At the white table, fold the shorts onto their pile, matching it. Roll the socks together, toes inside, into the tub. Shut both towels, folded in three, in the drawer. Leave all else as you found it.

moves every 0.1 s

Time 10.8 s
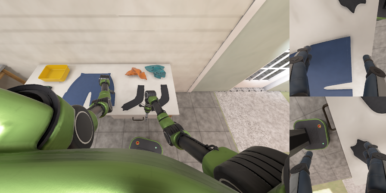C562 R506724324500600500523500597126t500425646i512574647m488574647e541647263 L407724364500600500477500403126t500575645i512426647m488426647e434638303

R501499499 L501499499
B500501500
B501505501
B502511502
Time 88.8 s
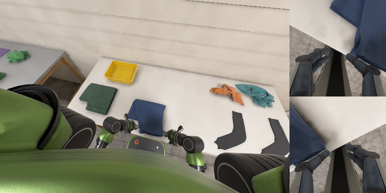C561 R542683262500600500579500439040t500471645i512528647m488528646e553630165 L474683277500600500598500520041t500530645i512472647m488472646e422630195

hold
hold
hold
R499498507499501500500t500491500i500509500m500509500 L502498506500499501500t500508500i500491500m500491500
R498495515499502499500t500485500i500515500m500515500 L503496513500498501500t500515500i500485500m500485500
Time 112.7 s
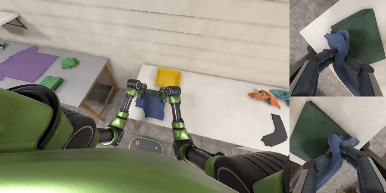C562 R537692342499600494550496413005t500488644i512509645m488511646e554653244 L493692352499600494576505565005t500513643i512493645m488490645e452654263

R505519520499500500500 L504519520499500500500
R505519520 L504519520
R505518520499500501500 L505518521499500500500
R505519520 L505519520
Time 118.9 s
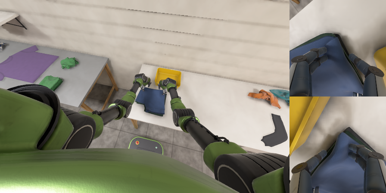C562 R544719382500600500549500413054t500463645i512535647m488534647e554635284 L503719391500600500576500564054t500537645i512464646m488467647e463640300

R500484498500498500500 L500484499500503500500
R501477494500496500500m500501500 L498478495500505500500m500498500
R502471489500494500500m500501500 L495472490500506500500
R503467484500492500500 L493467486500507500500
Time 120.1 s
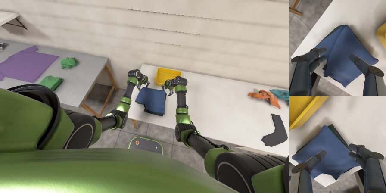C562 R551696364500600501569501428055t500463645i512535647m488535647e557647265 L496696377500600501590499543055t500537645i512464646m488465647e457648286

R513488476500494500500 L491488482500505501500
R508492485 L494492487
L497496493500502500500
R501498497
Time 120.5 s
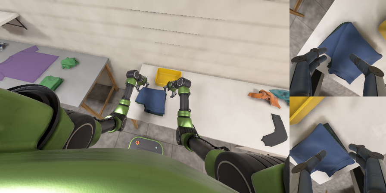C562 R554692359500600501573501431055t500463645i512535647m488535647e558649260 L493693372500600501592500539055t500537645i512464646m488465647e455650282

R500500499499500500500
hold
hold
hold
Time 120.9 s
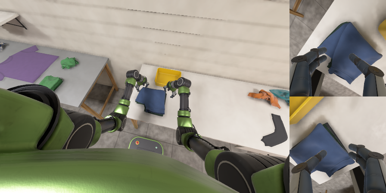C562 R555693358500600500573500431055t500463645i512535647m488535647e559649260 L493693372500600501592500538055t500537645i512464646m488465647e455650282

B500498500
B499494501
B498490501
B498486502
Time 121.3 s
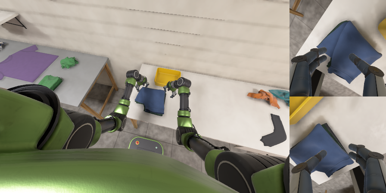C562 R555693358500600500573500431055t500463645i512535647m488535647e559649260 L494693372500600501592499538055t500537645i512464646m488465647e456650282

B498482502
B497478503
B496474503
B496471504
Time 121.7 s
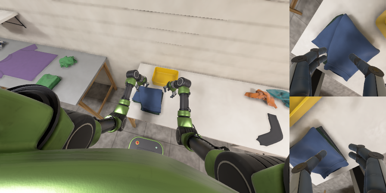C562 R555693358500600500573500431055t500463645i512535647m488535647e558649261 L494693372500600501592499538055t500537645i512464646m488465647e454650282

B496467505
B495464505
B494460505
B494457506
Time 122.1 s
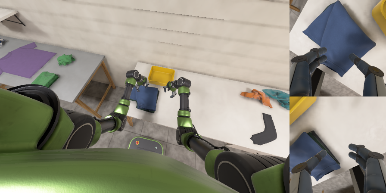C562 R555693358500600500573500431055t500463645i512535647m488535647e557649261 L494693372500600501592499538055t500537645i512464646m488465647e454650283

R501499498 B494453506
B493450507
B493447507
B492444507
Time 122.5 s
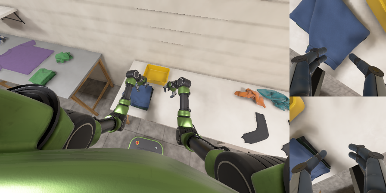C562 R555693358500600500573500431055t500463645i512535647m488535647e556649261 L494693372500600501592499538055t500537645i512464646m488465647e453650283

B492442507
B492439508
B492437509
B491434509
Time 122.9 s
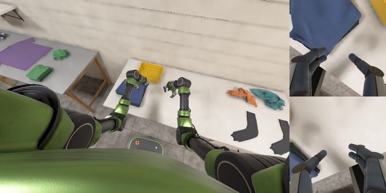C562 R555693358500600500573500431055t500463645i512535647m488535647e556649261 L493693372500600501592500538055t500537645i512464646m488465647e453650284

B491432509
B491430509
B490429509
B490427510
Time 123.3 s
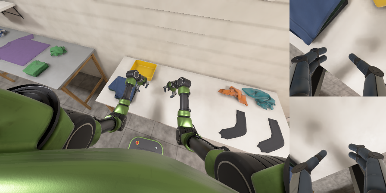C562 R555693358500600500573500431055t500463645i512535647m488535647e559649260 L493693372500600501592500538055t500537645i512464646m488465647e455650282

B490425510
B490424510
B489424510
B490423510
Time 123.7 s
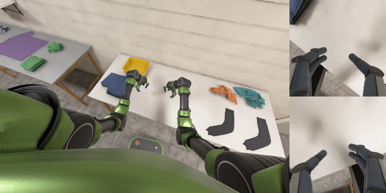C562 R554693358500600500573500431055t500463645i512535647m488535647e555649262 L493693372500600501592500538055t500537645i512464646m488465647e452650284

B490422510
B490421510
B489421511
B489421511
